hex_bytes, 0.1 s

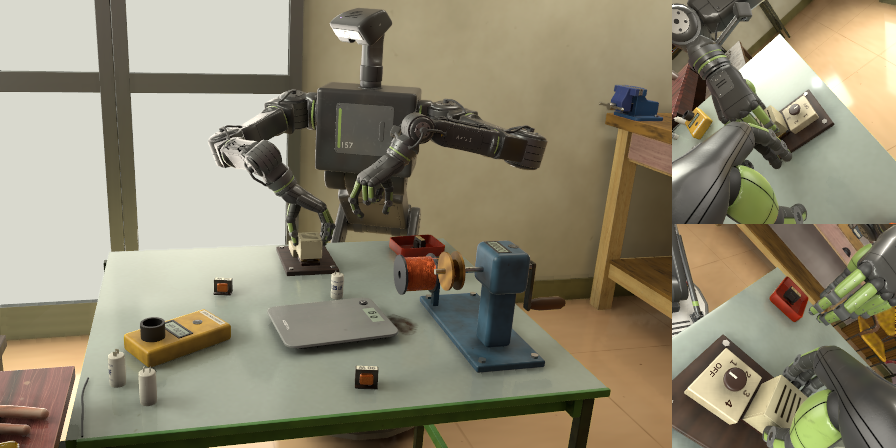R -44 541 1528, 3 100 -9, 96 -1 27, 44, tips 15 18 124, 21 78 125, 4 77 125, -13 77 122, -28 74 109. L 107 483 1589, 5 100 1, 97 -5 25, 49, tips 15 -15 124, 24 -79 125, 6 -79 125, -10 -40 66, -21 -39 60. Base. Camera 607, 1 31 95, 100 -4 0

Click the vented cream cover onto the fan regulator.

808802847800800800B0E8008008008008008008008008008008008008008008008008008008008008007CE800800800800800800800800800800800800800800800800800800
